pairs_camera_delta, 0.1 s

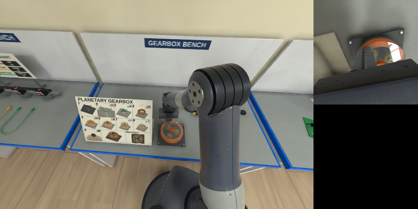R 68 107 767, 0 60 80, 100 -1 1, 8. Base. Camera 751, 0 -61 -80

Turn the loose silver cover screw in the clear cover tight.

position x=-2 y=-1 z=+0 rotation rx=+0.0 ry=+0.0 rz=+0.1 grip=-8 | base forward=+0 left=+0 turn_left=+0.0
